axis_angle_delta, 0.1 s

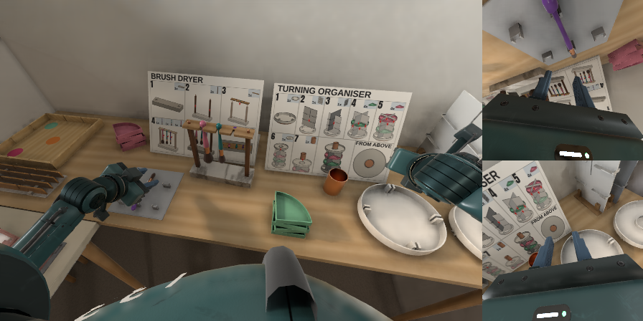R 513 -329 212, 75 -33 -57, -41 -91 -2, 37. L 461 360 85, 77 -7 -63, 42 80 43, 42. Base. Head 10 46. Camera 109 13 575, 69 12 -72, 17 -99 0

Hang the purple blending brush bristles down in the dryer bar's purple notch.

right position: 0.0 0.0 0.0
left position: -0.2 0.7 -0.6; rotation: -0.69 0.04 0.72 9.7
base: 0.0 0.0 0.0
head: -0.2 -0.1
